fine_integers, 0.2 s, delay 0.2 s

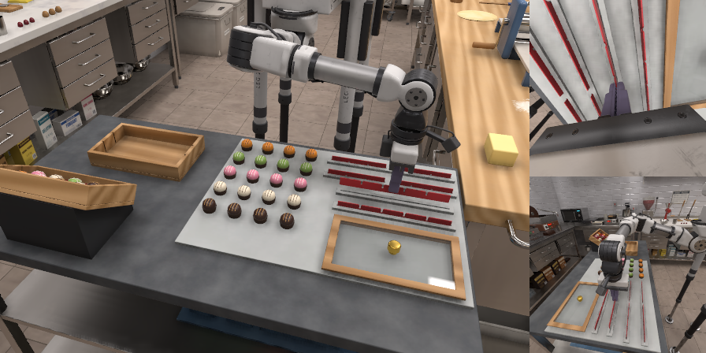R 630 368 54, 0 -2 -100, 100 9 0, 1. Base. Camera 1404 371 603, -75 -30 -59, -37 93 0
63000,36799,5403,21095,23110,-143,96,0,0,0

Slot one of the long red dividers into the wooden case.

63876,27597,9703,21089,23119,-170,0,-20,-18,-1
